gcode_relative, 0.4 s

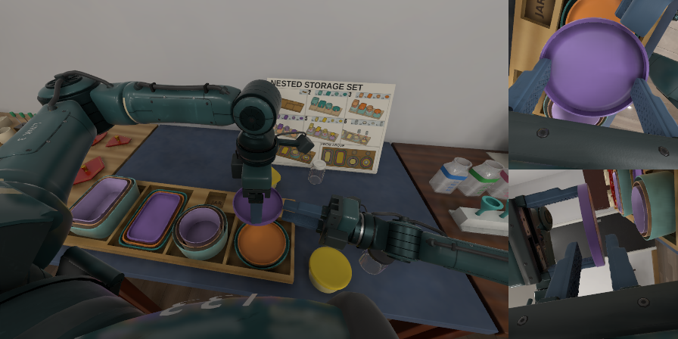R 366 71 165, -9 100 -2, 0 -2 -100, 27. L 359 140 176, 0 0 -100, -93 -38 0, 84. Base. Head 24 43. Camera 105 34 521, 67 30 -68, 41 -91 0

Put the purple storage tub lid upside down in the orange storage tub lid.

T1 G91 G1 X2.8 Y-34.7 Z0.7
T2 G91 G1 X-2.0 Y-7.9 Z-52.5 A0.0 B0.0 C0.0 S93.9
